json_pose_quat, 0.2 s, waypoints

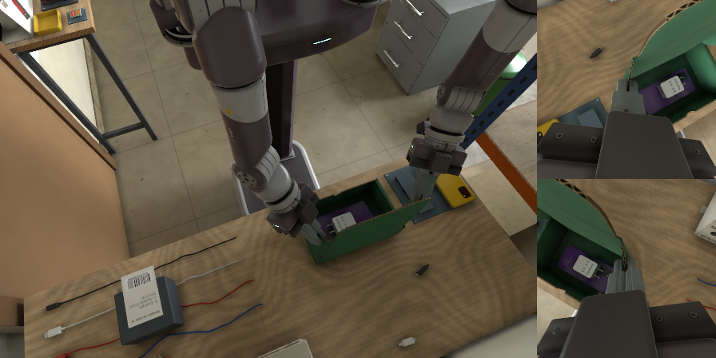R 511 -55 995, 47 40 -79, 66 -75 1, 5. L 493 189 997, 54 -32 -78, -52 -85 -1, 2. Base. Camera 663 -179 1629, -44 9 -90, 27 96 -3
{"right": {"position": [0.511, -0.055, 0.995], "rotation": [0.108, -0.885, -0.335, -0.304], "gripper": 0.005}, "left": {"position": [0.493, 0.189, 0.997], "rotation": [0.086, 0.908, -0.257, 0.319], "gripper": 0.002}, "base": [0.000, 0.000, 0.000]}

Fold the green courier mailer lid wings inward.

{"right": {"position": [0.506, -0.046, 0.995], "rotation": [0.089, -0.907, -0.268, -0.311], "gripper": 0.000}, "left": {"position": [0.489, 0.181, 0.996], "rotation": [0.066, 0.924, -0.187, 0.326], "gripper": 0.000}}
